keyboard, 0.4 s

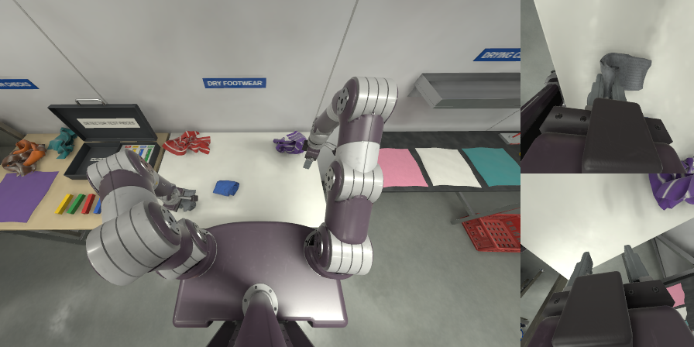R 227 679 462, 0 100 1, 35 -1 94, 60. L -379 781 284, -17 98 13, 21 -10 97, 16. Base. Head 0 60. Camera 1692, 0 87 50, 100 0 0

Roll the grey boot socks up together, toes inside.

L> d1 r5 w15 k12 q2 j3 x7
